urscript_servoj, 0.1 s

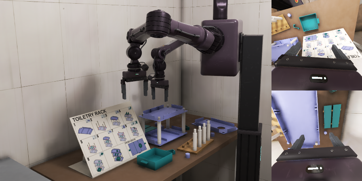R joints 92 42 -111 106 -70 -4 -98, 439 -174 232, 0 0 -100, 94 -33 0, 88. L joints 122 60 -123 119 -78 11 109, 414 273 353, 0 0 -100, 59 81 0, 110. Torso joints 874. Base. Camera -183 1642 685, 39 -90 -20, -92 -39 -3
servoj([1.5978, 0.7284, -1.9376, 1.8435, -1.2264, -0.0716, -1.7041]) # right
rq_move(50) # right
servoj([2.1219, 1.0518, -2.1509, 2.0800, -1.3646, 0.1840, 1.9097]) # left
rq_move(0) # left
set_torso([0.874])
set_base([0.000, 0.000, 0.0000])

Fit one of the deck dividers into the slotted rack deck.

servoj([1.5998, 0.7584, -1.9698, 1.7039, -1.1891, -0.0316, -1.8686]) # right
rq_move(23) # right
servoj([2.1207, 1.0513, -2.1516, 2.0794, -1.3635, 0.1830, 1.9097]) # left
set_base([0.000, 0.000, 0.0006])
